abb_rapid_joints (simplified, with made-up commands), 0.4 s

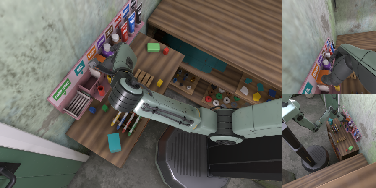R joints 2 13 104 -53 -92 118, 628 -213 1052, 63 -35 -69, -49 -87 -1, 38, tips 19 17 148, 19 95 150, 8 52 89, -14 48 80. Torso joints 745. Camera 504 155 1654, -3 -37 -93, -99 -11 7
MoveAbsJ [2.4,13.4,104.2,-52.6,-92.2,118.1], v10, fine, tool0;
g_MoveTo 37.6;
Set_thumb [19.4,17.1,148.4];
Set_index [19.3,95.4,149.9];
Set_middle [8.3,52.2,89.0];
Set_ring [-13.5,48.2,79.7];
Set_torso [745.1];

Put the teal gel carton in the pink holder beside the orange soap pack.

MoveAbsJ [1.4,12.8,103.6,-52.0,-91.7,117.9], v50, fine, tool0;
g_MoveTo 38.3;
Set_thumb [19.5,16.6,148.4];
Set_index [19.7,96.0,149.8];
Set_middle [8.3,52.3,89.4];
Set_ring [-13.5,48.2,79.9];
